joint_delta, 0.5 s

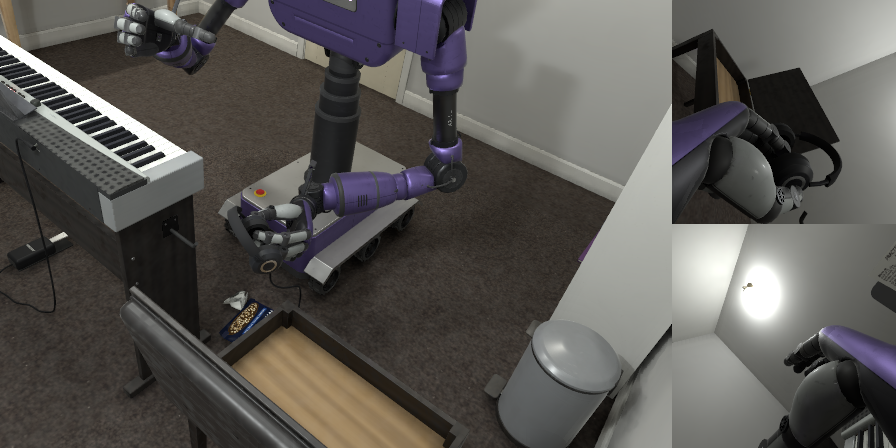R joints 22 32 -20 134 55 -14 67, 653 -82 996, 10 98 17, 92 -15 35, 168, tips 26 -18 216, 37 182 218, 7 183 219, -22 184 213, -49 181 180. L joints 1 16 -34 104 84 57 25, 711 274 582, 92 -29 26, -32 -94 10, 34, tips 27 -50 217, 41 -112 219, 11 -110 218, -17 -75 98, -39 -73 89. Torso joints 221. Camera 1511 1042 1525, -65 -42 -63, -62 77 12

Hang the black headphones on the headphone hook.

R500501499499501502499500 L605586399337367483848485t500474493i499512497m499512495r500500500l501501501
